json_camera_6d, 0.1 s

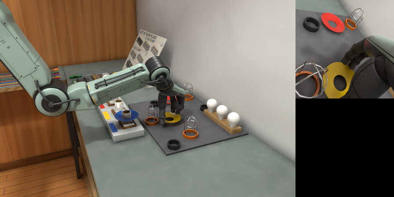R 89 68 1033, 3 92 40, 56 -34 75, 84, tips 19 2 149, 31 105 150, 8 105 150, -13 48 73. Base. Camera 512, -3 -92 -39
{"arm": {"position": [0.089, 0.068, 1.033], "rotation": [-0.829, -0.201, 0.521, 0.558, -0.344, 0.755], "gripper": 0.084, "thumb": [0.019, 0.002, 0.149], "index": [0.031, 0.105, 0.150], "middle": [0.008, 0.105, 0.150], "ring": [-0.013, 0.048, 0.073]}, "base": [0.000, 0.000, 0.000]}

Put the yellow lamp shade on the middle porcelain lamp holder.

{"arm": {"position": [0.086, 0.024, 1.015], "rotation": [-0.829, -0.199, 0.522, 0.558, -0.346, 0.754], "gripper": 0.069, "thumb": [0.020, 0.014, 0.149], "index": [0.031, 0.097, 0.151], "middle": [0.008, 0.101, 0.150], "ring": [-0.013, 0.050, 0.070]}, "base": [0.000, 0.000, 0.000]}
